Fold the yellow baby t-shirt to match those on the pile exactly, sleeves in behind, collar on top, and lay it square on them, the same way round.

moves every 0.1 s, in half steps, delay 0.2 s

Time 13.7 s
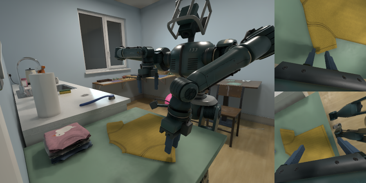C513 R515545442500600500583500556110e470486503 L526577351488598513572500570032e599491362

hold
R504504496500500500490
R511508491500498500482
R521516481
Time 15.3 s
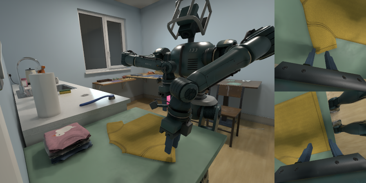C513 R540567416500600500576499565054e485497468 L526577351488599513572500570032e599492362

R547540451500494500492
R541536457
R535528464497496500493
R523520475497496500500
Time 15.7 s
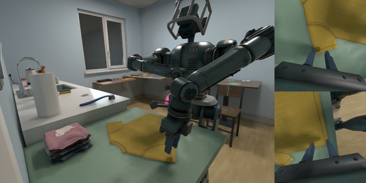C513 R550575406500600501573499568039e496503458 L526577351488599513572500570032e599492362

R515512484
R507506493
hold
hold
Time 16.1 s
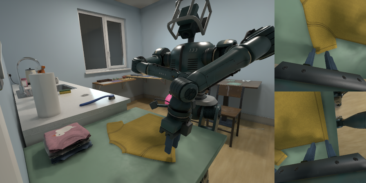C513 R555579401500600500572500570032e502507453 L526577351488598513572500570032e599492362

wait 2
L500502500
R500502500 L500504500
R500504503e501494499 L500506503
R500506503 L500506503
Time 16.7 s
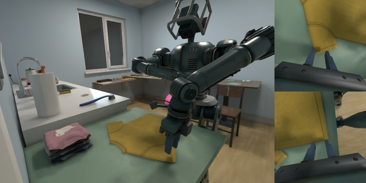C513 R555579401500600500572500569032e502507453 L526577351488598513572500570032e599492362

R500508503 L500510506
R500510503 L500512506
R500510503 L500512506
R501508501 L500510503
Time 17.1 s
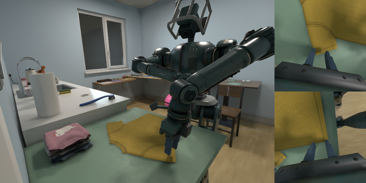C513 R555581402500600500572500569032e502507453 L526579352488598513572500570032e598492362

R500508500 L500512503
R500510500 L501512501
R500510500 L501512501
R500510500 L500512500
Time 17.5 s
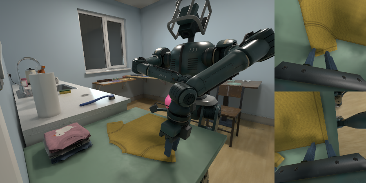C513 R555582402500600500572500570032e502508453 L526581352488598513572500570032e598493362

R500510500 L500512500
R500510500 L500512500
R500510500 L500512500
R500510500 L500512500
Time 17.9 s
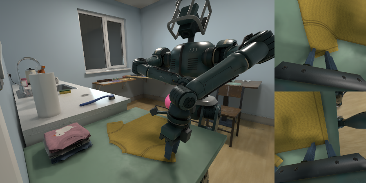C513 R555585402500600500572500569032e503509453 L526584352488598513572500570032e598495362

R500510500 L497512500
R500500500 L500498500
hold
hold
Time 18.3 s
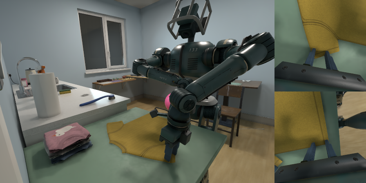C513 R555585402500600500572500570032e503510453 L526585352488599512572500570032e597496362

hold
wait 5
R500504500 L500504500
L499506501
R500504500 L499508501
